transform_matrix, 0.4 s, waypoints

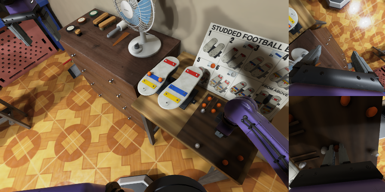R 310 -508 23, 0 0 -100, -62 78 0, 17. L 588 100 417, 0 0 -100, 0 100 0, 94. Base. Camera 111 -238 681, 56 5 -83, -10 -99 -13
right matrix: -0.785 -0.620 -0.001 0.310 -0.620 0.785 0.003 -0.508 -0.001 0.003 -1.000 0.023; gripper: 0.017
left matrix: -1.000 0.000 0.000 0.588 0.000 1.000 0.000 0.100 0.000 0.000 -1.000 0.417; gripper: 0.094
base: 0.000 0.000 0.000

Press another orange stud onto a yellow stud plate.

right matrix: -0.785 -0.620 0.001 0.333 -0.620 0.785 0.001 -0.480 -0.002 0.000 -1.000 0.123; gripper: 0.000
left matrix: -1.000 -0.001 0.000 0.588 -0.001 1.000 -0.001 0.100 0.000 -0.001 -1.000 0.417
